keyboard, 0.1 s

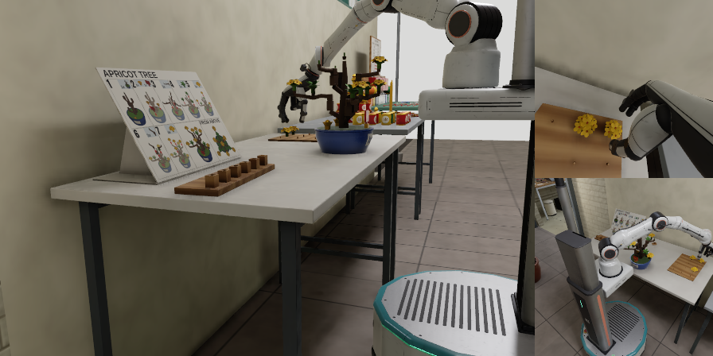R 111 125 2018, -3 100 -6, -75 1 67, 70, tips 21 21 177, 34 112 178, 9 112 178, -14 57 94, -30 55 85. Base. Camera 945, 0 19 98, 100 2 0

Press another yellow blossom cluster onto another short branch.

> f8 s1 x10 thumb 0 3 0 index 0 -3 0 middle 0 -3 0
